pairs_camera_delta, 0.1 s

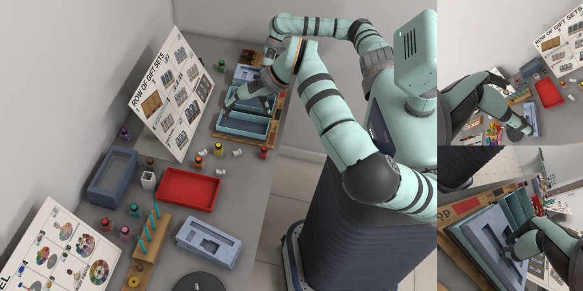R 174 -289 1576, -29 48 83, -23 81 -55, 2, tips 12 29 104, 13 49 105, 5 38 52. L 70 -80 953, 1 61 79, 100 -4 2, 81, tips 13 10 103, 18 -89 104, 3 -90 105. Base. Camera 1142, 0 -61 -79

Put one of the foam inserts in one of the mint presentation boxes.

R: position x=+0 y=+1 z=+4 rotation rx=-2.6 ry=-0.3 rz=+0.3 grip=-2 thumb thumb_x=+1 thumb_y=+10 thumb_z=-3 index index_x=+2 index_y=-10 index_z=-4 | L: position x=+0 y=+0 z=+0 | base forward=+0 left=+0 turn_left=+0.0
